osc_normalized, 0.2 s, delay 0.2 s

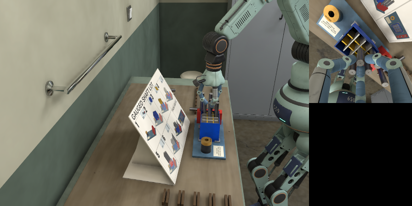R 469 103 176, 0 -1 -100, -8 -100 1, 17, tips 0 -18 146, 16 9 145, -11 7 146. Base. Camera 873 1107 750, -15 -87 -47, -98 18 -3

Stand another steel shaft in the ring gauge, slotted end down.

[0.000, 0.000, 0.075, 0.000, 0.000, 0.000, 0.63, 0.000, -0.045, 0.006, 0.032, 0.020, 0.006, -0.065, 0.037, 0.006, 0.000, 0.000, 0.000]
